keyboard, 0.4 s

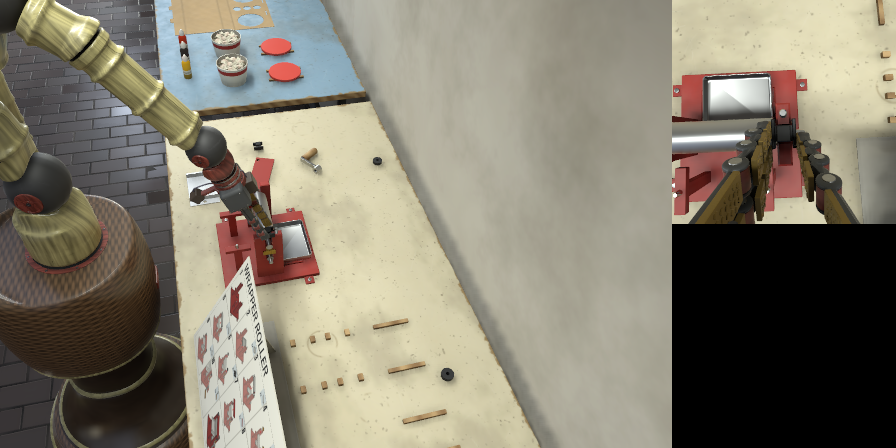R -136 984 872, 33 94 8, 24 0 -97, 24. Base. Camera 1176, 3 74 67, 100 -4 0

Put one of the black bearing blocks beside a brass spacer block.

> f10 s1 x9
